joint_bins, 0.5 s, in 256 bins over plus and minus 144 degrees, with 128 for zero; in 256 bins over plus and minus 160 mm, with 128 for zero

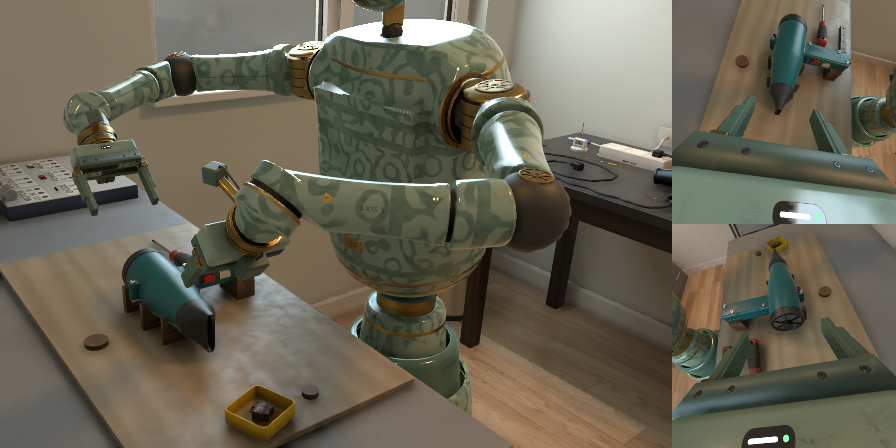R joints 89 60 -87 92 -62 69 -95, 520 -196 163, 1 82 -58, 100 -1 1, 98. L joints 89 53 -80 96 140 -75 -36, 523 157 175, 0 -70 -71, -100 1 0, 76. Torso joints 277. Base. Camera 913 911 586, -57 -73 -37, -80 60 4

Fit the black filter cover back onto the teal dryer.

done
